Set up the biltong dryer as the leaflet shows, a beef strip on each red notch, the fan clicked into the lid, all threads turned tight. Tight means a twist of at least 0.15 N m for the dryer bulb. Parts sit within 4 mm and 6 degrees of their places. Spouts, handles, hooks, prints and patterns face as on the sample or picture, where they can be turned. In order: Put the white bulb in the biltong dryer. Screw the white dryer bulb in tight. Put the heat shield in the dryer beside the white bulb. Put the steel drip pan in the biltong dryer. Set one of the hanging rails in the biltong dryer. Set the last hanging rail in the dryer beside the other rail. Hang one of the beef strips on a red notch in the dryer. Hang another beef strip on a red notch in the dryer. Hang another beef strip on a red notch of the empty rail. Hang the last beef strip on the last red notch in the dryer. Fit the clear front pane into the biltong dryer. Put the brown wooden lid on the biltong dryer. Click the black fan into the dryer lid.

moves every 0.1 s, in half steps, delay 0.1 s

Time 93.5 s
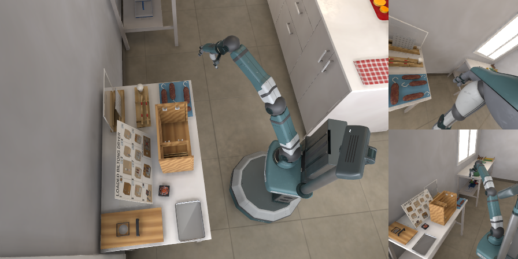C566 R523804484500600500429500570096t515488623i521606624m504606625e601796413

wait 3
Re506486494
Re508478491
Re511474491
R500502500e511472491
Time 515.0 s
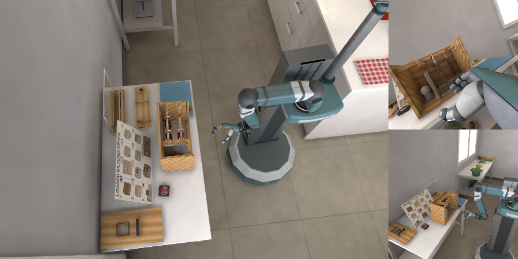C566 R540888407435531430424485564051t515514624i521580625m504579625e569795421

B459500516
B455500519
B452500521
R500500500 B448500523
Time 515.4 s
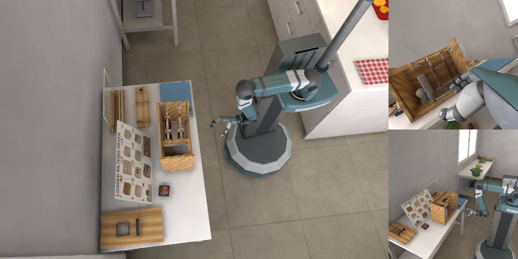C566 R538888420440531426420485558051t515514624i521580625m504579625e565795436

B445500526
R500500500 B442500530
B440499532
B437499535
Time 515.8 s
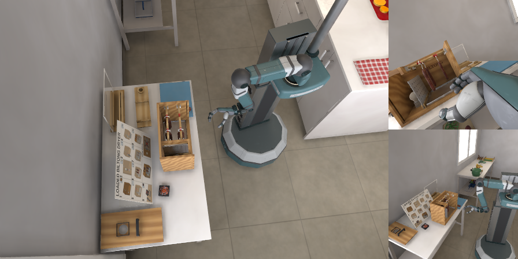C566 R536888433446531422416485552051t515514624i521580625m504579625e562795449

B434499535
B432499536
B430498539
B429498540
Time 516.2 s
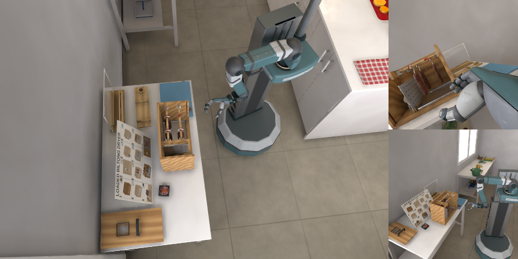C566 R530888451456531416410485542051t515514624i521580625m504579625e554795472

B427498539
B426498539
B425497541
B425497541
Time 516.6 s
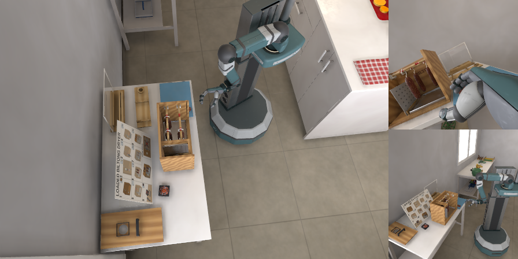C566 R523888468466531411406485531051t515514624i521580625m504579625e544795491

B424497540
B423497539
B423497540
B424497539
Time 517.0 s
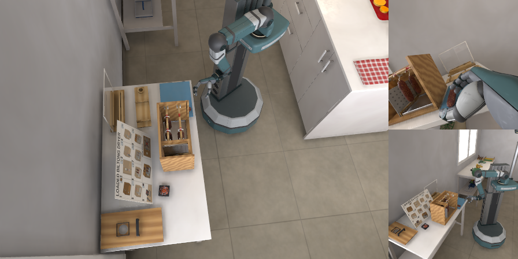C566 R514888484477531408403485519051t515514624i521580625m504579625e531795510

B424497539
B425497539
B426497538
B427497537
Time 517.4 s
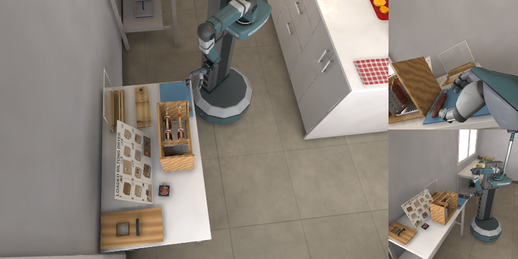C566 R504888497487531406401485509051t515514624i521580625m504579625e520795523

B429498536
B431498536
B432498536
B434498535
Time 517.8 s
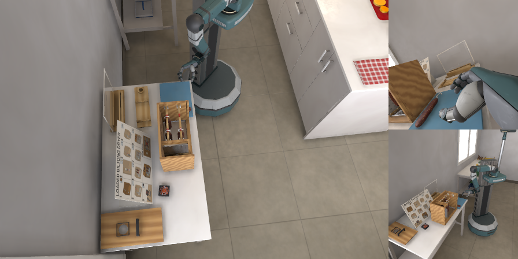C566 R491888510497531405401485498051t515514624i521580625m504579625e505795538

B437498533
B440498532
B443498530
B445498528
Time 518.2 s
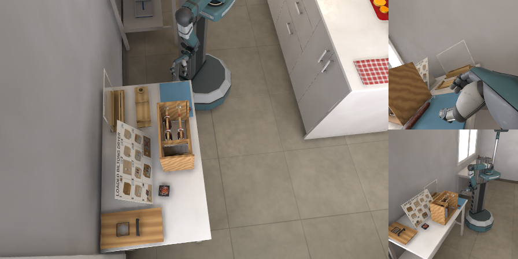C566 R480888520507531405402485488051t515514624i521580625m504579625e490795549

B448498526
B452498524
B456499522
B459499520
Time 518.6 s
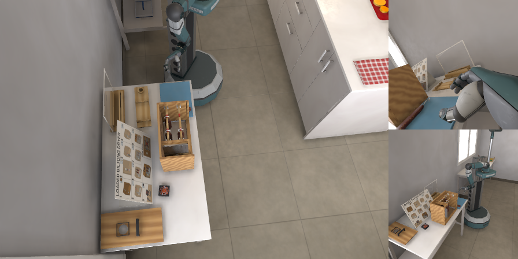C566 R470888528514531406403485480051t515514624i521580625m504579625e477795558

B463499519
B467499518
R500500500 B471499514
B475499511
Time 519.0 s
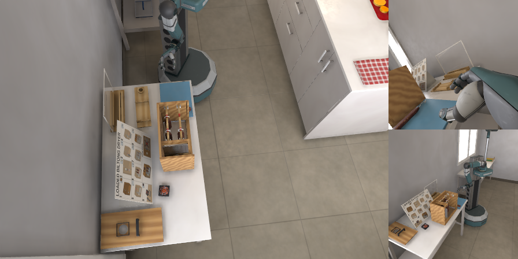C566 R462888532520531407404485475051t515514624i521580625m504579625e467795563

B479499509
B484499507
B488500506
B493500504
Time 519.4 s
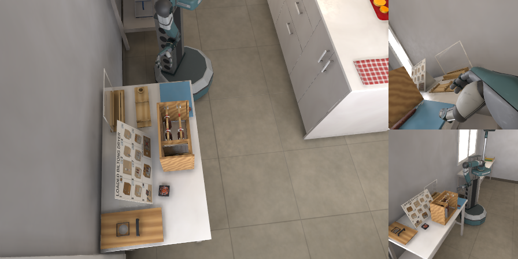C566 R457888535522531407405485472051t515514624i521580625m504579625e460795566

hold
hold
hold
hold
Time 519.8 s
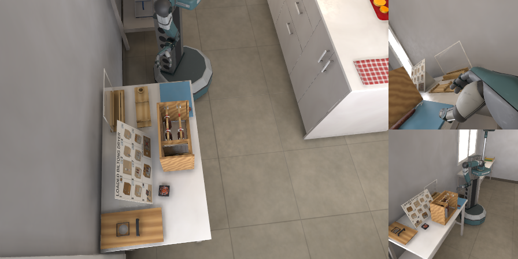C566 R457888535522531408405485472051t515514624i521580625m504579625e460795566

hold
hold
hold
hold
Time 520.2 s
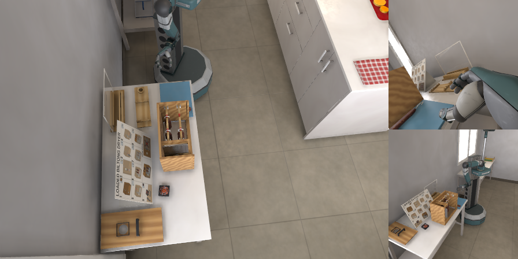C566 R457888535522531408405485472051t515514624i521580625m504579625e460795566

R503498488507496504500
R509498472513492509500
R516496453521488516500
R521494439527484520500
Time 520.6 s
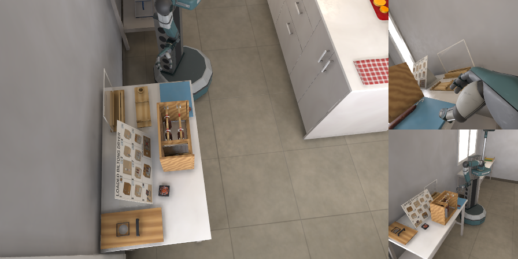C566 R459888530525540412408482466051t515514624i521580625m504579625e463789566

R525492426533480526500
R528492418536476529500
R530492414538474530500
R530492414538472530500
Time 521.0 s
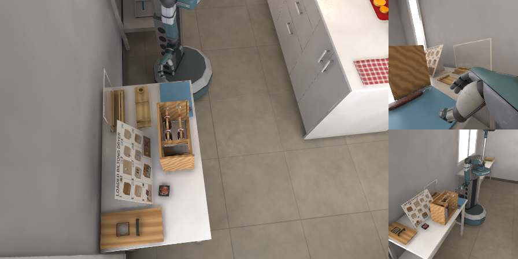C566 R464887513527566430420475445051t515514624i521580625m504579625e471774567

R530494414535470530500
R530494414535468530500
R530494414533468529500
R530494414532468528500
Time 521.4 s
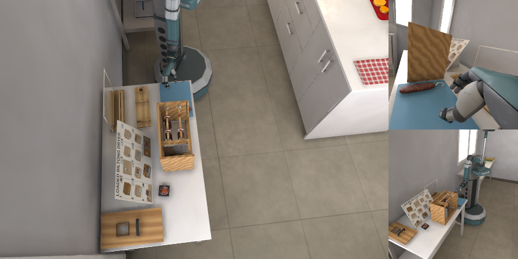C566 R470887496523587456441476423051t515514624i521580625m504580625e478766568

R532496416532466528500
R532496416532464528500
R532498416530464527500
R531498417528464526500
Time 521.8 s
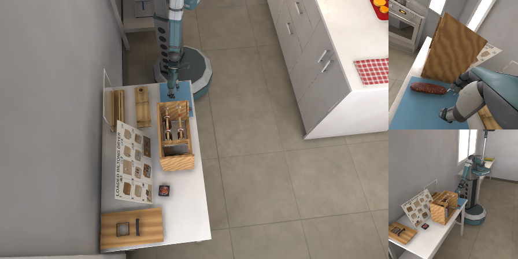C566 R477887478512598482467486406051t515514624i521580625m504580625e483768566

R528498428525466521500
R524498442520472518500
R518498459514480512500
R509498475507488507500
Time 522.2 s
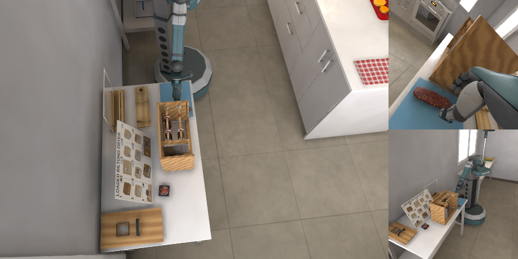C566 R481887466501600499489499401051t515514624i521580625m504580625e486778563

R505500489503494502500
R502500497
hold
hold
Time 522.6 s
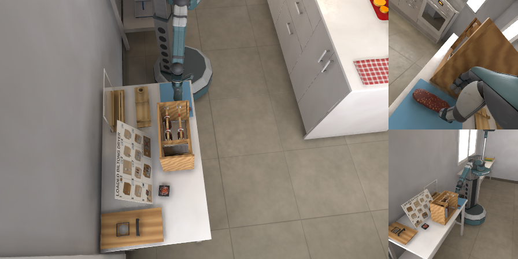C566 R482887464500600500492500400051t515514624i521580625m504580625e487779562

R506514494498504496500t500501500i500499500m500499500
R511530491497508493500
R509552494
R502562497
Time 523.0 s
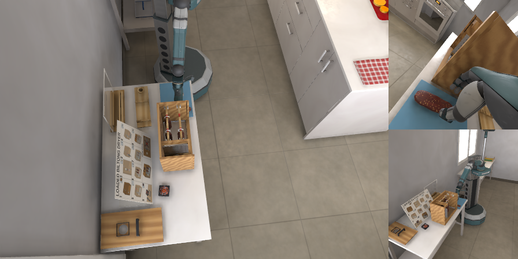C566 R483893463503600499488500401049t515514624i521579625m504579625e487785561

R501560498500500500500
R500548500
R502536501
R500526500
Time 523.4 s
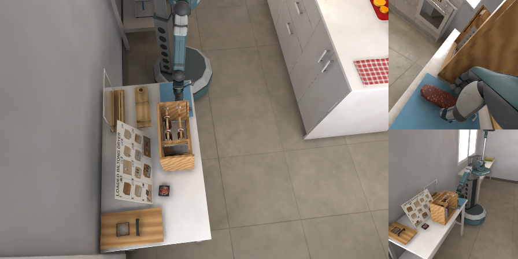C566 R483903463503600500488500401049t515514624i521579625m504579625e487793560

R500512500
hold
hold
R500502500
hold
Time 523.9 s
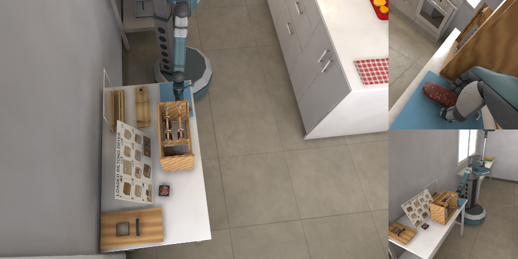C566 R483905463503600499488500401049t515514624i521579625m504578625e487796560

Rt500505500i500495500m500495500
hold
Ri500495500
Rt500505500i500495500m500495500
Ri500495500m500495500
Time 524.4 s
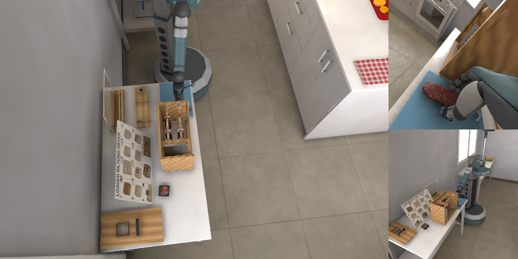C566 R483905463503600499488500401042t515517624i521574625m504574625e487796560

Rt500505500i500495500m500498500
Rt500499500i500495500m500501500
Rt500499500i500495500
Rt500504499i500499499m500498499
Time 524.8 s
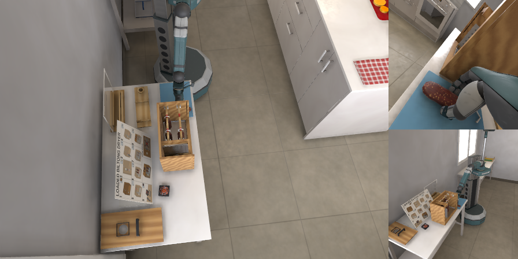C566 R483905463503600499488500401037t515518625i521569626m504573625e487796560

Rt500510498i500497499m500496499
Rt501516497i500494498m500495499
Ri500492498
hold
Rm501495499
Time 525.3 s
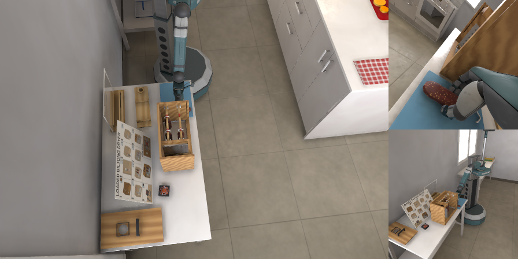C566 R483905463503600499488500401034t516521624i521568625m504571625e487796560

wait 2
R500488500
R500470500
R500448500
R500434500
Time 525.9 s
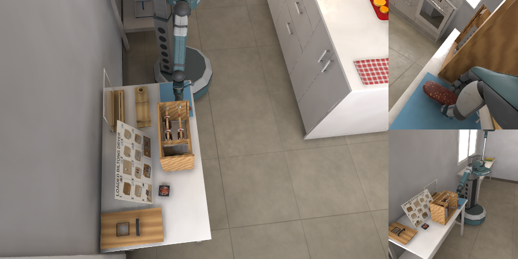C566 R483899463503600499488500401034t516521624i521568625m504571625e487791560

R500442500
R500460500
R500478500
hold
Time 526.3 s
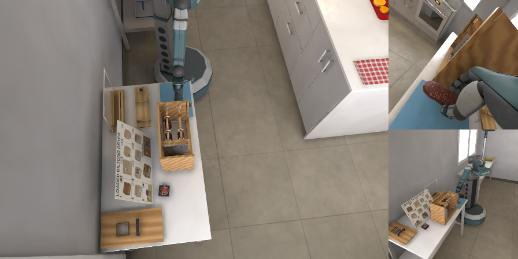C566 R483891463503600499488500401034t516521624i521568625m504571625e487784561

hold
hold
hold
R497496515498496503500
R495492533496492507500
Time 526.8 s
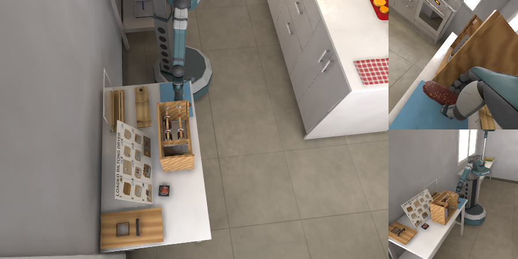C566 R483890463502600499489500401034t516521624i521568625m504571625e487783561

R493486555492488512500
R488480573489484517500
R483476594486480522500
R481474609485478526500
